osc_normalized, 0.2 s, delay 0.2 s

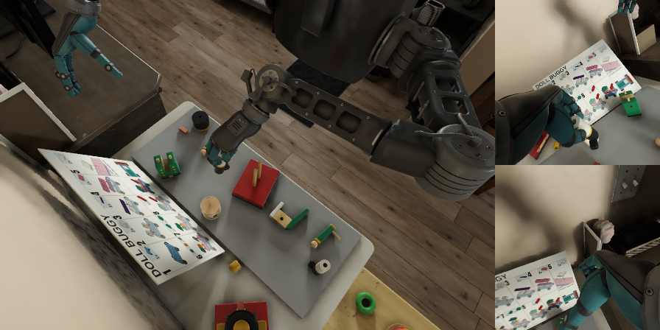R 596 -246 345, 13 58 -80, 76 -58 -30, 96, tips 15 -12 123, 21 106 124, 4 106 125, -13 107 122. L 483 27 199, 19 -8 -98, -98 10 -19, 19, tips 15 -30 124, 24 -63 125, 6 -64 125, -10 -43 56. Base. Camera 716 308 817, -36 -31 -88, -67 74 2

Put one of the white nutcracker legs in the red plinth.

[0.000, 0.000, 0.000, 0.000, 0.000, 0.000, -1.00, 0.000, 0.000, 0.000, 0.000, 0.000, 0.000, 0.000, 0.000, 0.000, 0.000, 0.000, 0.000, -0.059, 0.085, 0.043, 0.055, 0.048, -0.200, 0.92, 0.000, 0.000, 0.000, 0.000, 0.000, 0.000, 0.000, 0.000, 0.000, 0.000, 0.000, 0.000, 0.000, 0.000, 0.000]
